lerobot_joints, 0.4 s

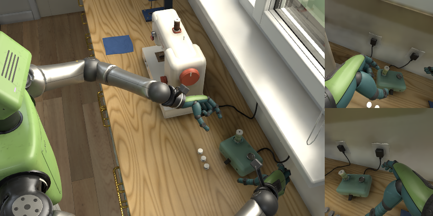R joints 75 44 -83 67 110 -33 22, 721 -195 134, 0 69 -72, 100 -1 0, 96, tips 15 -27 115, 21 120 115, 4 121 116, -12 121 113, -28 115 94. L joints 57 31 -62 101 23 -60 112, 658 30 172, 35 -68 -65, -89 -46 1, 40, tips 15 -9 124, 15 -84 126, 6 -44 74, -10 -40 66, -21 -39 60. Camera 210 -652 1144, 23 62 -75, 94 -35 0
{"right_j1.pos": 74.8, "right_j2.pos": 43.6, "right_j3.pos": -83.3, "right_j4.pos": 67.1, "right_j5.pos": 110.4, "right_j6.pos": -32.6, "right_j7.pos": 21.9, "right_grip.pos": 100, "right_thumb_x.pos": 15.4, "right_thumb_y.pos": -26.7, "right_thumb_z.pos": 114.5, "right_index_x.pos": 21.2, "right_index_y.pos": 120.0, "right_index_z.pos": 115.4, "right_middle_x.pos": 3.8, "right_middle_y.pos": 121.0, "right_middle_z.pos": 116.1, "right_ring_x.pos": -12.2, "right_ring_y.pos": 120.7, "right_ring_z.pos": 112.6, "right_little_x.pos": -27.5, "right_little_y.pos": 114.7, "right_little_z.pos": 94.3, "left_j1.pos": 57.0, "left_j2.pos": 31.2, "left_j3.pos": -61.8, "left_j4.pos": 100.8, "left_j5.pos": 23.0, "left_j6.pos": -60.0, "left_j7.pos": 111.6, "left_grip.pos": 42, "left_thumb_x.pos": 15.3, "left_thumb_y.pos": -9.1, "left_thumb_z.pos": 124.4, "left_index_x.pos": 15.2, "left_index_y.pos": -84.1, "left_index_z.pos": 125.7, "left_middle_x.pos": 6.5, "left_middle_y.pos": -43.9, "left_middle_z.pos": 74.2, "left_ring_x.pos": -9.8, "left_ring_y.pos": -40.2, "left_ring_z.pos": 66.0, "left_little_x.pos": -21.4, "left_little_y.pos": -39.2, "left_little_z.pos": 59.7}

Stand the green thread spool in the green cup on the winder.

{"right_j1.pos": 75.0, "right_j2.pos": 44.5, "right_j3.pos": -83.0, "right_j4.pos": 68.1, "right_j5.pos": 110.4, "right_j6.pos": -33.1, "right_j7.pos": 22.0, "right_grip.pos": 100, "right_thumb_x.pos": 15.0, "right_thumb_y.pos": -27.7, "right_thumb_z.pos": 114.6, "right_index_x.pos": 21.3, "right_index_y.pos": 120.6, "right_index_z.pos": 115.5, "right_middle_x.pos": 3.9, "right_middle_y.pos": 121.0, "right_middle_z.pos": 116.0, "right_ring_x.pos": -12.1, "right_ring_y.pos": 120.8, "right_ring_z.pos": 112.6, "right_little_x.pos": -28.2, "right_little_y.pos": 117.4, "right_little_z.pos": 91.6, "left_j1.pos": 57.0, "left_j2.pos": 31.2, "left_j3.pos": -61.9, "left_j4.pos": 100.8, "left_j5.pos": 23.0, "left_j6.pos": -60.1, "left_j7.pos": 111.6, "left_grip.pos": 41, "left_thumb_x.pos": 15.3, "left_thumb_y.pos": -9.2, "left_thumb_z.pos": 124.5, "left_index_x.pos": 15.3, "left_index_y.pos": -84.1, "left_index_z.pos": 125.5, "left_middle_x.pos": 6.5, "left_middle_y.pos": -43.9, "left_middle_z.pos": 74.3, "left_ring_x.pos": -9.9, "left_ring_y.pos": -40.2, "left_ring_z.pos": 65.8, "left_little_x.pos": -21.0, "left_little_y.pos": -39.3, "left_little_z.pos": 59.5}
